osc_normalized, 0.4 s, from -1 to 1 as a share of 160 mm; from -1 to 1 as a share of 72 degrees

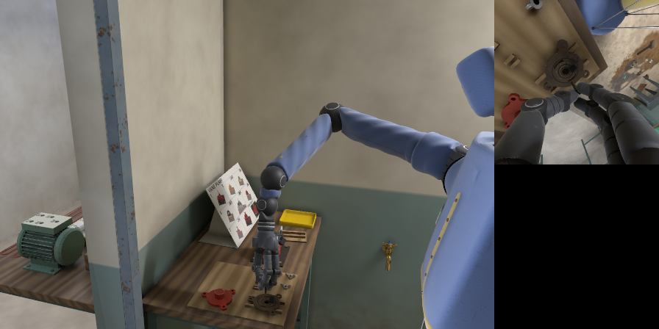R 650 -32 104, -13 41 -90, -76 54 35, 0, tips 0 -9 176, 15 9 178, -15 6 177. Base. Camera 295 1045 882, 35 -89 -30, -93 -37 1

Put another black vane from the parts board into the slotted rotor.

[0.138, -0.485, 0.150, -0.003, 0.006, 0.006, 1.00, 0.000, 0.000, 0.000, 0.000, 0.000, 0.000, 0.000, 0.000, 0.000, 0.000, 0.000, 0.000]
